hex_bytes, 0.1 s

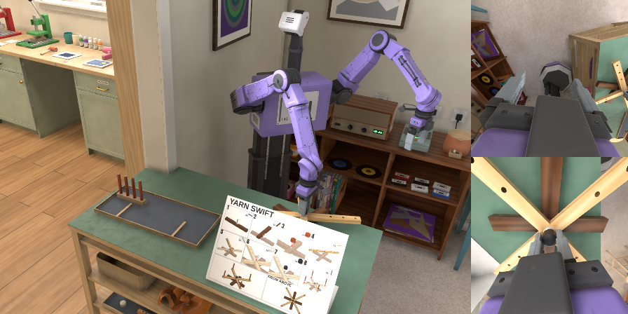R 309 985 1309, 1 100 0, 59 0 80, 28. L 781 773 1504, 0 100 0, -78 0 -63, 94. Base. Camera 1075, 2 50 87, 100 -3 0

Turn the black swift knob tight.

8028098017F58017FF8F3800800800800800800000800800800
